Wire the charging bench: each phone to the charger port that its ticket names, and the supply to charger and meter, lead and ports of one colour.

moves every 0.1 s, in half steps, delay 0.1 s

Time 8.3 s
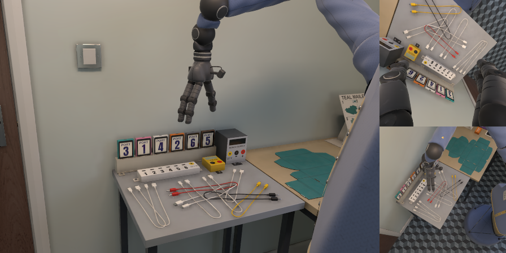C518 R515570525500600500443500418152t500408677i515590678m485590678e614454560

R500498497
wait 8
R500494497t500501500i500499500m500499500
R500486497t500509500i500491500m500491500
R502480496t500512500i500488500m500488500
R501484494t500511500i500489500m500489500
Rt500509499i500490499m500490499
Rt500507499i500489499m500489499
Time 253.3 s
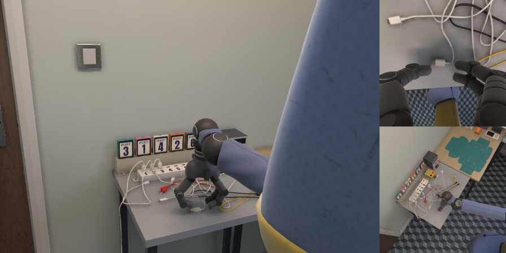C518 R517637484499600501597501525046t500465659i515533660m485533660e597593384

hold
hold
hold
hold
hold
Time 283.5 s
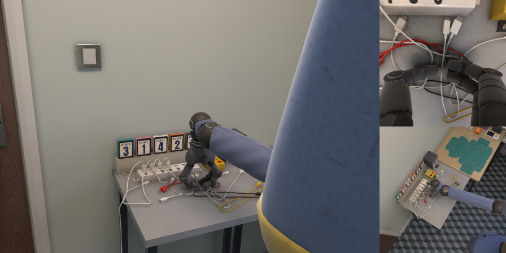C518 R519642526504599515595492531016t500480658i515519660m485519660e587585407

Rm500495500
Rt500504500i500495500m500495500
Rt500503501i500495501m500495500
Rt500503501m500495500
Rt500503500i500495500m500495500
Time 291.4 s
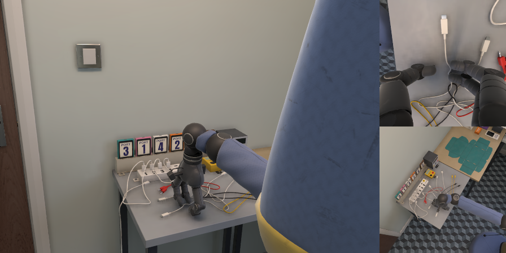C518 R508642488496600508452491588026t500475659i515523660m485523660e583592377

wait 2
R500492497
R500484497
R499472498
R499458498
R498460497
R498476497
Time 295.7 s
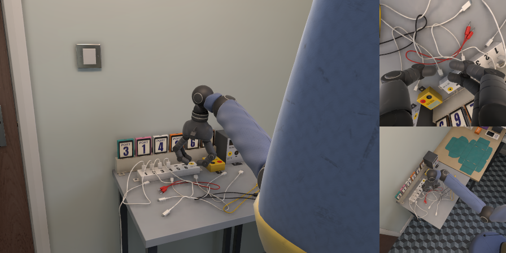C518 R514622538494600502401493515022t500477658i515522660m485521660e559574417

R511512578497454490500t500500501
R510524559499468491500t500502500i500498499m500498500
R506534533500482493500t500500501i500499500m500500501
R505536514502490496500
R500530500m500501500
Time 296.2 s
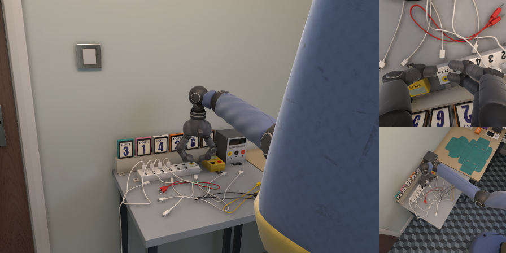C518 R515629550501600500400501493021t500477659i515521660m485520660e567564437

R500520497
R499508496501500502500
hold
hold
hold
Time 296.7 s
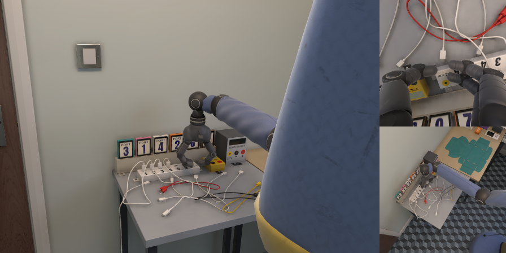C518 R516632550500600500400500493021t500477659i515521660m485521660e569565438

hold
hold
hold
R499496496
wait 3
R501500487
R501508477500502500500
R501520467
R502526464
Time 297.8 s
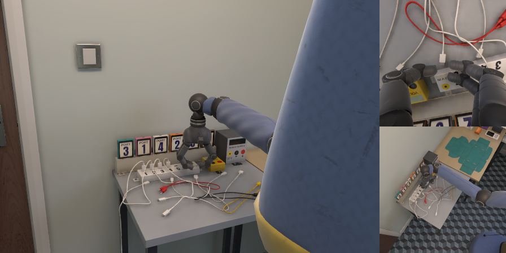C518 R516635546500600500400500494021t500477659i515521660m485521660e570567434

R502530472
R503528480500502500500
R501522492
R499522496
R500512500
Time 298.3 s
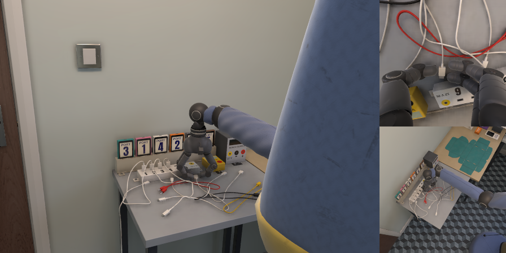C518 R516642542500600501400500494021t500477659i515521660m485520659e573570432

R499508498m500501501
R499504491m500502502
R498502484m500503502
hold
R499496496m500501500
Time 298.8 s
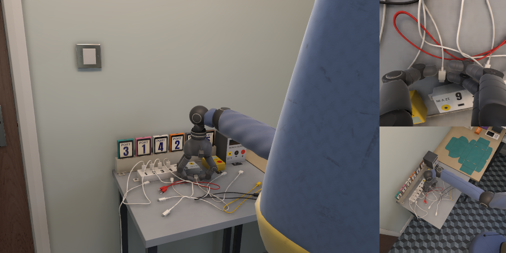C518 R516643540500600500400500494021t500477659i515521660m485521660e574571430

hold
hold
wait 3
R499498498
R500504500500498500500
R501508502
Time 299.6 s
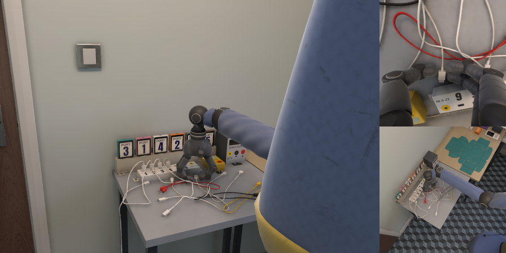C518 R516643541500600500400500494021t500477659i515521660m485521660e574570431

R502510499
Rt500504501i500496501m500496501
hold
Ri500496501
Rt500503501i500497501m500496501
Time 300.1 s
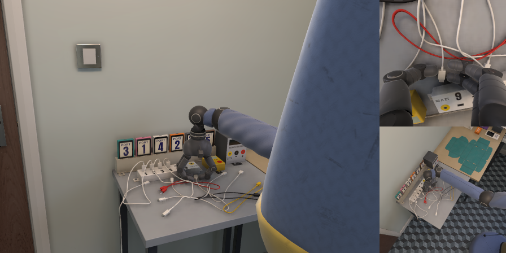C518 R516644541500600500400500493014t500481658i515517659m485518659e574570432

Rt500499500i500499500m500499500
Rt500503498i500497499m500497499
Rt500506496i500495497m500495497
Rt500507497m500494498
Rt500507497i500495498m500494498
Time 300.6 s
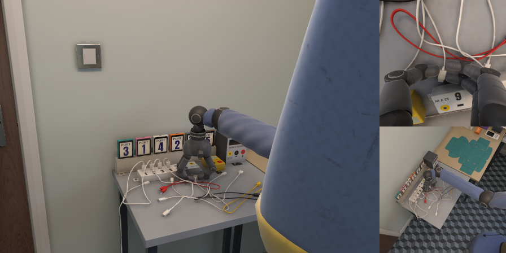C518 R516644541500600500400500493009t500484656i515514658m485516658e574570432

Rt500506498m500494499
R504506495
R502508496t500506498i500496499m500493499
Ri500495499
hold
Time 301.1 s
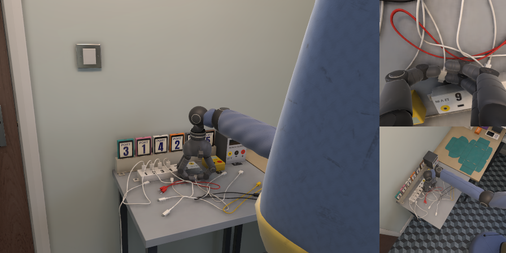C518 R516644541500600501400500493007t500484656i515513658m485515658e574570432

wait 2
R504504495
R504498495
R504484495500504500500
R501470494500510500500t500507497i500495498m500492498
R496458491501526502500t500508497i500495498
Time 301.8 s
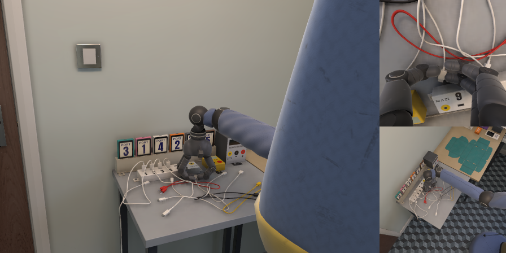C518 R516642541500600500400500497007t500484657i515512658m485515659e573571430

R492454486505542504500t500508496
R488464479506562505500t500509496i500494498m500492497
R485474476506578508500
R485482476507586510500
R484484477510586510500m500491497
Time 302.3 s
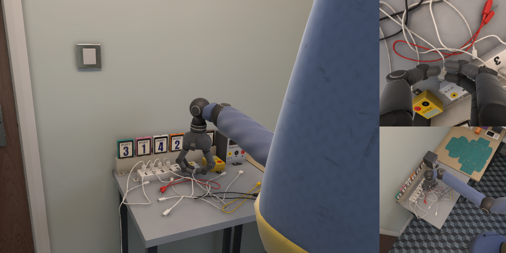C518 R514634537495600505411493545006t500485658i515512659m485515660e571577417

R485486479512584514500
R484486484517580517500
R485484496527572525500
R485484506536566531500
R488484514543560540500
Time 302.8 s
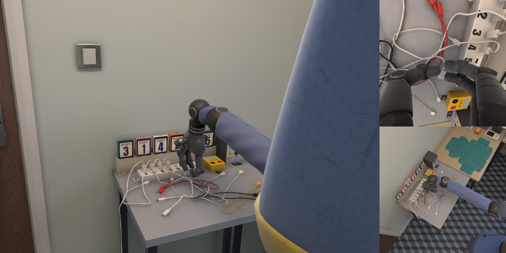C518 R509631535489596527465471589006t500485658i515512659m485514660e587585406

R487486519548556547500
R485488523548550554500
R481488526547548560500e535520438
R481488526543544567500e493522421
R480490527538538574500e464520415
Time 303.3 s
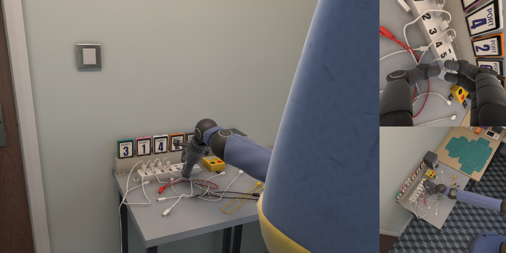C518 R504627542474568569529438573006t500485658i515512659m485514660e601591392

R479494529532532580500e448514424
R476496532530526584500e442506446
R476500532526516582500
R475504530522508575500
R477506526519502560500
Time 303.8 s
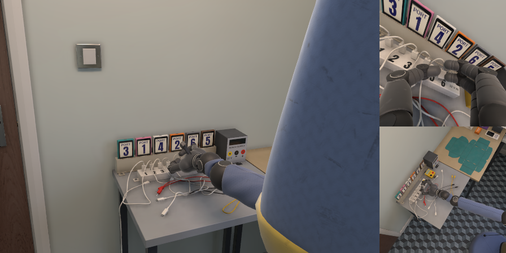C518 R498625552460524588581464547006t500485658i515512659m485514660e588592381

R480508519516500543500
R488506514513500522500
R493504505509500509500
R496500501t500510495i500493497m500491496
hold
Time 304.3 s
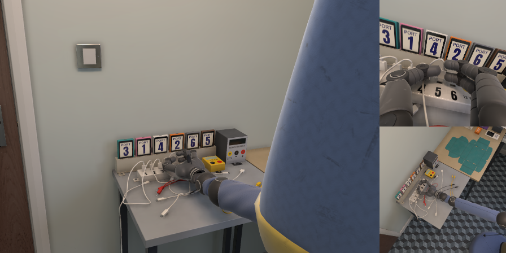C518 R495627556456503590588483543006t500485658i515512659m485514660e582591384

R498498501500500500500
hold
hold
hold
R501496502495492496500
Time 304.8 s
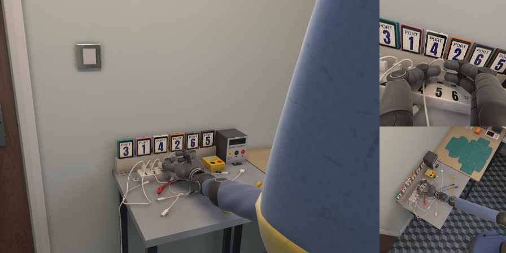C518 R495627556456503590588483544006t500485659i515511660m485514660e582591385

R501496502488484494500
R502494503484478492500
R501494502485478493500
R503496500491486494500
R500504497496494498500
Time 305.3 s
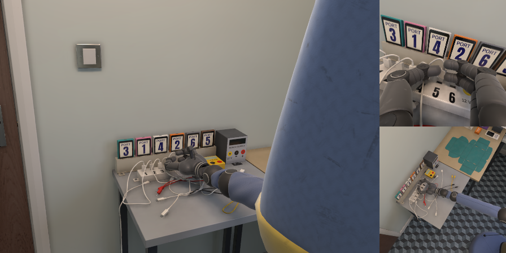C518 R495627557444514582580484557004t500485659i515510660m485513659e592591390

R498506497t500511493i500494496m500491497
R498506497
R500506497
R502506499
R500506500
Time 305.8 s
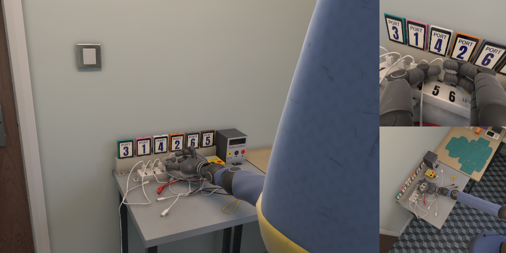C518 R495628557443515581579484559004t500485660i515510659m485513659e592591391

hold
R499506498
R498506497
hold
R499506496
hold
R502506496
R500506497
hold
